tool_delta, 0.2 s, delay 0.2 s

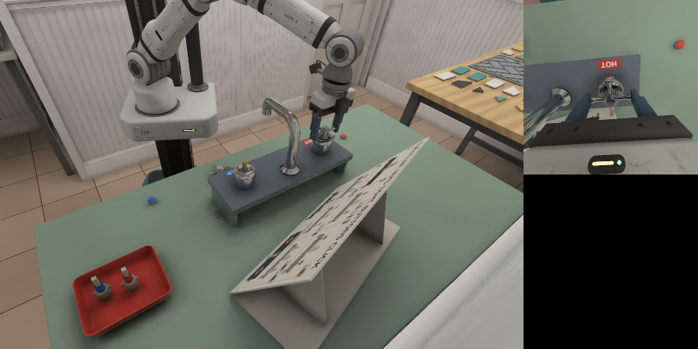R 197 453 670, 0 100 0, 83 0 56, 71. Camera 1414, 3 68 73, 100 -5 0

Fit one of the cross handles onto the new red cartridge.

R500500502500500500519
